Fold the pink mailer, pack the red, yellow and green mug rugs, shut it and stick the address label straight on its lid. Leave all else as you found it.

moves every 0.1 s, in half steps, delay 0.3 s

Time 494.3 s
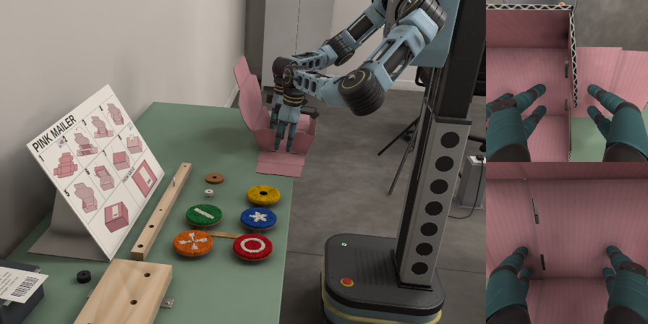C526 R538662664497600501482500402111t518436631i519564631m481564631r481436631e594603717 L538656619488599503482501402058t519536631i519462631m481460631r481539631e577590550

Lt500495500i500505500m500505500r500495500
Lt500495500i500505500m500505500r500495500
Lt500495500i500505500m500505500r500495500
Lt500495500i500505500m500505500r500495500
Lt500495500i500505500m500505500r500495500
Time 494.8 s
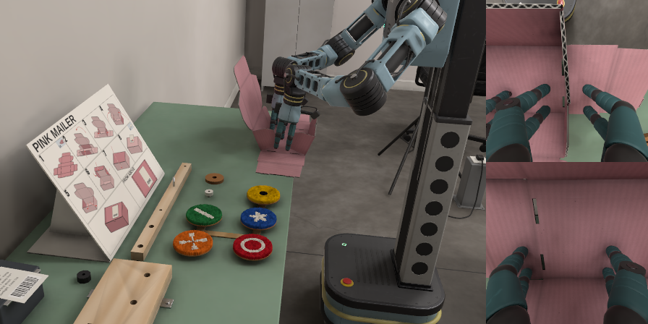C526 R538662664497600501482500402111t519436631i519564631m481564631r481436631e594603717 L538655618487599503482501402042t519528631i519470631m481468631r481532631e577590548

Lt500495500i500505500m500505500r500495500
Lt500495500i500505500m500505500r500495500
Lt500495500i500505500m500505500r500495500
Lt500495500i500505500m500505500r500495500
Lt500495500i500505500m500505500r500495500
